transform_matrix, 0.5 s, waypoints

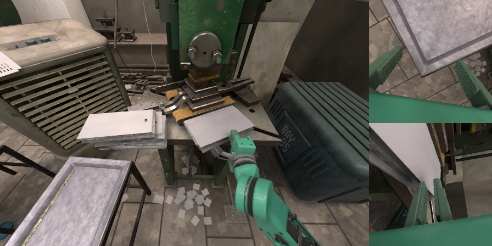R 336 -415 830, 58 -77 -25, 16 -20 97, 14. L 449 321 708, 34 0 -94, 0 -100 0, 104. Base. Head -47 47. Camera 254 -58 1225, 46 -50 -73, -73 -68 0
right matrix: 0.795 0.161 0.584 0.336 0.606 -0.196 -0.771 -0.415 -0.009 0.967 -0.253 0.830; gripper: 0.014
left matrix: 0.941 -0.002 0.339 0.449 -0.002 -1.000 0.000 0.321 0.339 -0.001 -0.941 0.708; gripper: 0.104
base: 0.000 0.000 0.000
head: -0.825 0.821

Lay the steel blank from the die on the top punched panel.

right matrix: 0.795 0.159 0.585 0.351 0.607 -0.196 -0.770 -0.421 -0.008 0.968 -0.252 0.830
left matrix: 0.941 -0.002 0.339 0.449 -0.002 -1.000 -0.001 0.321 0.339 0.000 -0.941 0.708
